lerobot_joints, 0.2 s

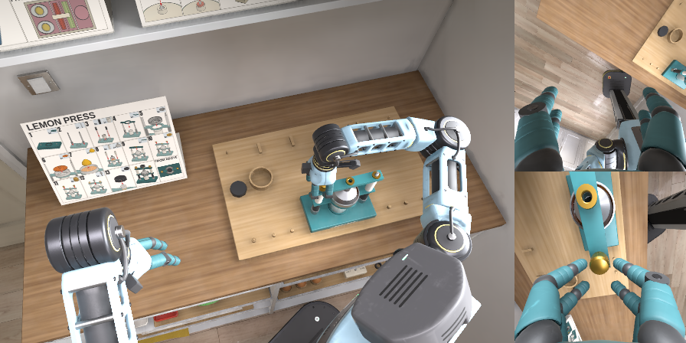R joints 87 63 -73 125 -84 103 101, 386 -222 1092, 0 -1 -100, -77 64 0, 34, tips 18 -25 131, 19 25 131, -19 24 131, -19 -24 131. L joints 160 36 -129 74 -42 115 -60, 412 261 1386, 0 0 -100, 0 -100 0, 112, tips 19 66 131, 19 -66 131, -19 -66 131, -19 66 131. Torso joints 757. Base. Camera 173 210 2047, 33 -32 -89, -69 -72 0
{"right_j1.pos": 86.6, "right_j2.pos": 63.1, "right_j3.pos": -73.0, "right_j4.pos": 124.5, "right_j5.pos": -83.5, "right_j6.pos": 102.7, "right_j7.pos": 101.4, "right_grip.pos": 31, "right_thumb_x.pos": 18.1, "right_thumb_y.pos": -25.1, "right_thumb_z.pos": 131.4, "right_index_x.pos": 18.6, "right_index_y.pos": 25.2, "right_index_z.pos": 131.1, "right_middle_x.pos": -18.6, "right_middle_y.pos": 23.7, "right_middle_z.pos": 130.7, "right_ring_x.pos": -18.6, "right_ring_y.pos": -23.9, "right_ring_z.pos": 130.9, "left_j1.pos": 160.1, "left_j2.pos": 35.5, "left_j3.pos": -128.6, "left_j4.pos": 73.9, "left_j5.pos": -42.0, "left_j6.pos": 114.7, "left_j7.pos": -60.3, "left_grip.pos": 100, "left_thumb_x.pos": 18.6, "left_thumb_y.pos": 66.1, "left_thumb_z.pos": 131.1, "left_index_x.pos": 18.6, "left_index_y.pos": -66.1, "left_index_z.pos": 131.0, "left_middle_x.pos": -18.6, "left_middle_y.pos": -66.1, "left_middle_z.pos": 131.0, "left_ring_x.pos": -18.6, "left_ring_y.pos": 66.1, "left_ring_z.pos": 131.0, "t1.pos": 757.2, "forward.pos": 0.0, "left.pos": 0.0, "turn_left.pos": 0.0}

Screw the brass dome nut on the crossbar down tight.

{"right_j1.pos": 85.9, "right_j2.pos": 63.8, "right_j3.pos": -71.9, "right_j4.pos": 127.5, "right_j5.pos": -83.0, "right_j6.pos": 102.7, "right_j7.pos": 63.2, "right_grip.pos": 30, "right_thumb_x.pos": 18.1, "right_thumb_y.pos": -24.8, "right_thumb_z.pos": 131.4, "right_index_x.pos": 18.6, "right_index_y.pos": 24.8, "right_index_z.pos": 131.1, "right_middle_x.pos": -18.6, "right_middle_y.pos": 24.9, "right_middle_z.pos": 131.1, "right_ring_x.pos": -18.6, "right_ring_y.pos": -24.7, "right_ring_z.pos": 131.0, "left_j1.pos": 160.0, "left_j2.pos": 35.6, "left_j3.pos": -128.6, "left_j4.pos": 73.9, "left_j5.pos": -42.0, "left_j6.pos": 114.6, "left_j7.pos": -60.3, "left_grip.pos": 100, "left_thumb_x.pos": 18.6, "left_thumb_y.pos": 66.1, "left_thumb_z.pos": 131.1, "left_index_x.pos": 18.6, "left_index_y.pos": -66.1, "left_index_z.pos": 131.0, "left_middle_x.pos": -18.6, "left_middle_y.pos": -66.1, "left_middle_z.pos": 131.0, "left_ring_x.pos": -18.6, "left_ring_y.pos": 66.1, "left_ring_z.pos": 131.0, "t1.pos": 757.4, "forward.pos": 0.0, "left.pos": 0.0, "turn_left.pos": 0.0}
